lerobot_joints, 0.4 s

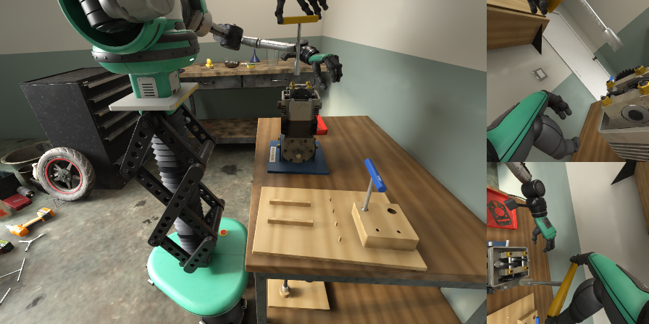R joints 101 16 -76 112 59 -102 43, 410 43 1250, 27 -38 -88, 81 59 -1, 96, tips 22 -12 121, 23 116 120, 4 118 125, -15 130 111, -34 116 93. L joints 52 57 -63 87 142 -35 -81, 550 154 1043, 30 -51 -81, -37 72 -59, 42, tips 15 -18 124, 21 -75 125, 4 -76 125, -9 -41 57, -21 -41 52. Torso joints 375. Base. Camera 316 -740 1242, -10 85 -51, 100 8 -6
{"right_j1.pos": 100.7, "right_j2.pos": 16.2, "right_j3.pos": -75.6, "right_j4.pos": 112.1, "right_j5.pos": 59.2, "right_j6.pos": -101.8, "right_j7.pos": 43.1, "right_grip.pos": 100, "right_thumb_x.pos": 22.0, "right_thumb_y.pos": -11.6, "right_thumb_z.pos": 121.1, "right_index_x.pos": 22.6, "right_index_y.pos": 115.8, "right_index_z.pos": 119.8, "right_middle_x.pos": 4.1, "right_middle_y.pos": 117.5, "right_middle_z.pos": 124.8, "right_ring_x.pos": -15.2, "right_ring_y.pos": 130.1, "right_ring_z.pos": 110.6, "right_little_x.pos": -33.7, "right_little_y.pos": 116.3, "right_little_z.pos": 93.3, "left_j1.pos": 51.7, "left_j2.pos": 57.3, "left_j3.pos": -62.7, "left_j4.pos": 87.2, "left_j5.pos": 142.1, "left_j6.pos": -35.3, "left_j7.pos": -81.5, "left_grip.pos": 44, "left_thumb_x.pos": 15.0, "left_thumb_y.pos": -18.1, "left_thumb_z.pos": 124.3, "left_index_x.pos": 20.9, "left_index_y.pos": -75.3, "left_index_z.pos": 125.0, "left_middle_x.pos": 3.5, "left_middle_y.pos": -75.6, "left_middle_z.pos": 125.3, "left_ring_x.pos": -9.4, "left_ring_y.pos": -41.1, "left_ring_z.pos": 57.2, "left_little_x.pos": -21.3, "left_little_y.pos": -40.6, "left_little_z.pos": 51.9, "t1.pos": 374.7, "forward.pos": 0.0, "left.pos": 0.0, "turn_left.pos": 0.0}

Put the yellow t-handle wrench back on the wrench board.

{"right_j1.pos": 104.4, "right_j2.pos": 9.9, "right_j3.pos": -80.5, "right_j4.pos": 107.5, "right_j5.pos": 60.7, "right_j6.pos": -100.0, "right_j7.pos": 48.4, "right_grip.pos": 100, "right_thumb_x.pos": 20.6, "right_thumb_y.pos": -1.5, "right_thumb_z.pos": 123.4, "right_index_x.pos": 22.8, "right_index_y.pos": 116.9, "right_index_z.pos": 119.5, "right_middle_x.pos": 4.6, "right_middle_y.pos": 104.6, "right_middle_z.pos": 128.0, "right_ring_x.pos": -15.2, "right_ring_y.pos": 130.2, "right_ring_z.pos": 110.6, "right_little_x.pos": -33.8, "right_little_y.pos": 115.5, "right_little_z.pos": 93.8, "left_j1.pos": 51.8, "left_j2.pos": 57.3, "left_j3.pos": -62.7, "left_j4.pos": 87.2, "left_j5.pos": 142.1, "left_j6.pos": -35.2, "left_j7.pos": -81.4, "left_grip.pos": 44, "left_thumb_x.pos": 14.8, "left_thumb_y.pos": -17.9, "left_thumb_z.pos": 124.1, "left_index_x.pos": 20.9, "left_index_y.pos": -75.3, "left_index_z.pos": 125.0, "left_middle_x.pos": 3.5, "left_middle_y.pos": -75.5, "left_middle_z.pos": 125.3, "left_ring_x.pos": -9.5, "left_ring_y.pos": -41.3, "left_ring_z.pos": 57.1, "left_little_x.pos": -20.8, "left_little_y.pos": -39.9, "left_little_z.pos": 52.3, "t1.pos": 374.4, "forward.pos": 0.0, "left.pos": 0.0, "turn_left.pos": 0.0}
